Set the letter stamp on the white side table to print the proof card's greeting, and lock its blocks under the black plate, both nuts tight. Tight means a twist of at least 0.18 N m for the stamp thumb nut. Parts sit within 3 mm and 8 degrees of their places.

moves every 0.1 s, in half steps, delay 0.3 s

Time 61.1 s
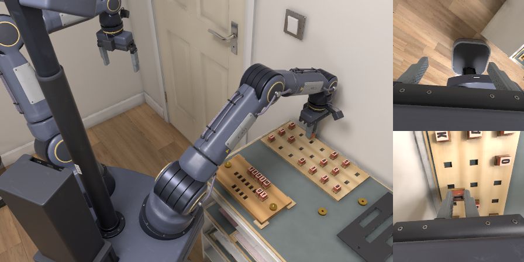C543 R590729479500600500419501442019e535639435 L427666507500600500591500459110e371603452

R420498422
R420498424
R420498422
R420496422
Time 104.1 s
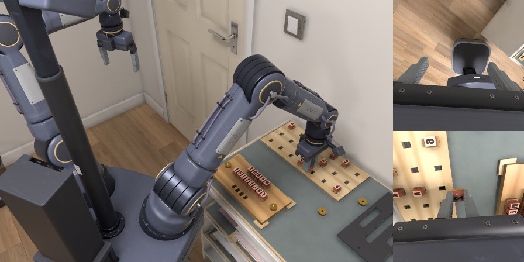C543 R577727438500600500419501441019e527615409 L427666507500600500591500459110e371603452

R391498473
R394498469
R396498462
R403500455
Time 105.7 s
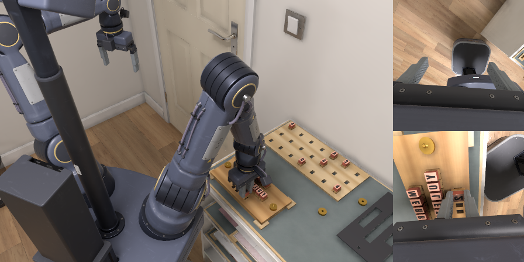C543 R527734421500600500419500441019e511604392 L426666507500600500591500459110e371603452

R498510498
hold
hold
R500500498500500500515
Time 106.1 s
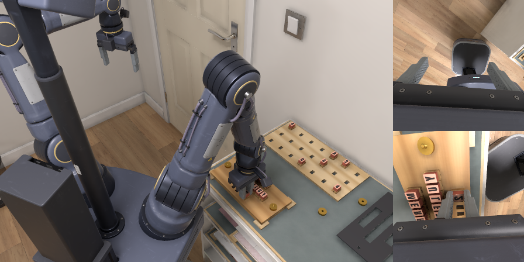C543 R527737421500600500419500441019e512605396 L426667507500600500591500459110e371603452

R500500498500500500510
hold
hold
hold
hold
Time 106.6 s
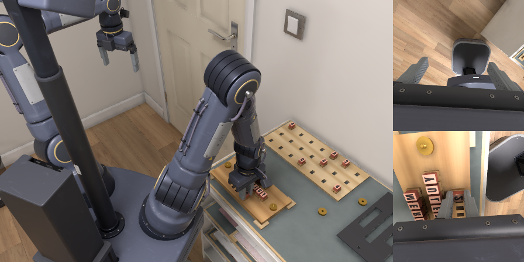C543 R527737421500600500419500441019e512605396 L426667507500600500591500459110e371603452

R498494500
R498474500
R504454503
R529456518
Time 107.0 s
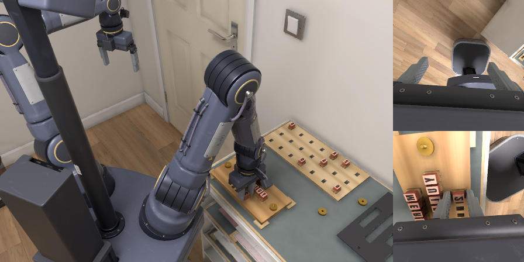C543 R527737421500600500419500441029e512605397 L427666507500600500591500459110e371603452

R559474539
R582492556
R589504562
R595510565e547530569
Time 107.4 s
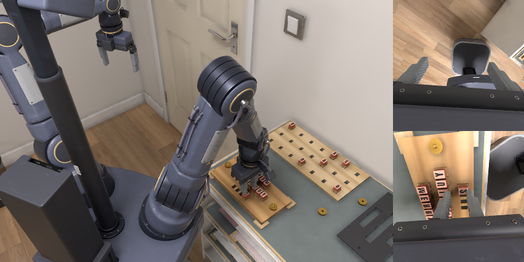C543 R531730423500600500419500441029e509604388 L426666507500600500591500459110e371603452

R595510563
R595508563
R595508565
R595510565
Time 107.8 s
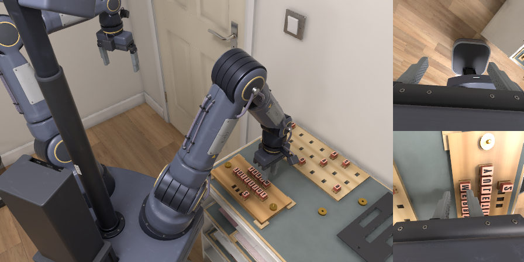C543 R549731436500600500419499441029e516608402 L427667507500600500591500459110e371603452

R593510563
R579508553
R559504541
R534502522
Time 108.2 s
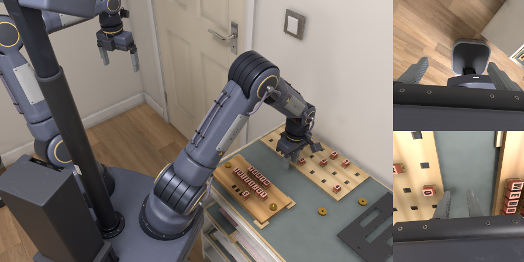C543 R569733450499600500419499441029e526617414 L427667507500600500591500459110e371603452

hold
hold
hold
R498512500
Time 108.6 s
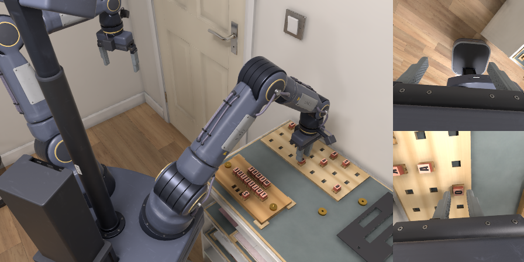C543 R580734457500600500419499441029e532625421 L427667507500600500591500459110e371603452

R498524500
R498528498
R498518498
R498508498
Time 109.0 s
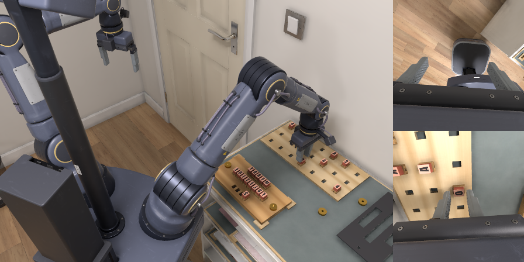C543 R580736457500600500419500441029e532625421 L427666507500600500591500459110e371603452

R498502500
hold
R498498500500500498471
hold
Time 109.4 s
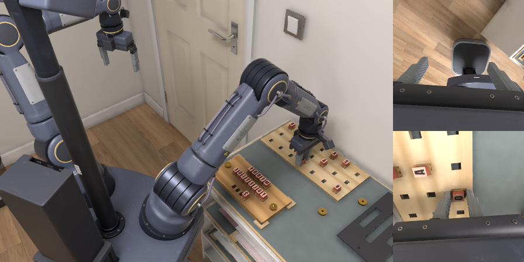C543 R580740457500600500419500441029e534627423 L427666507500600500591500459110e371603452

hold
hold
hold
hold
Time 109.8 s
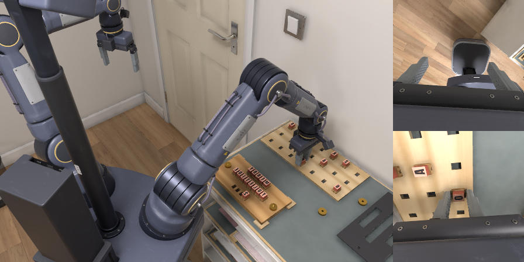C543 R580740457501600500419501441028e533627423 L427666507500600500591500459110e371603452

R498492500
R496466497
R489438494
R461436480
